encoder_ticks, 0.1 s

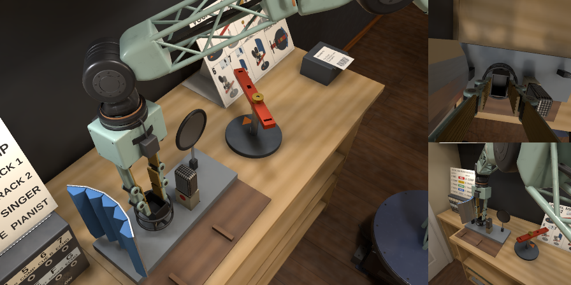R joints -30 67 45 7 73 48, 917 548 954, -12 6 -99, -36 -93 -1, 40. Torso joints 179. Base. Camera 639 995 1711, 19 -64 -75, -96 -29 0
1711,2809,2559,2124,2877,2599,40,179,0,0,2048

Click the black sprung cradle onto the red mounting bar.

1711,2802,2553,2124,2890,2601,1,179,0,0,2048
